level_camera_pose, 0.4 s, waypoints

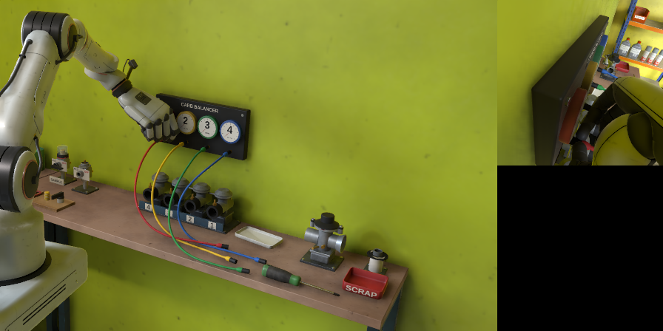R -229 507 1691, 18 92 34, 89 0 -45, 0, tips 24 53 154, 26 77 157, 9 64 89, -14 61 80, -31 60 72. Base. Camera 724, 2 32 95, 100 -7 0
R443627673518592534589500455000t500500500i500500500m500500500r500500500l500500500 B500500500

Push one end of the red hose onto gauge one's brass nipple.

R444626675518592534589499455001t506525486i505477485l501500500
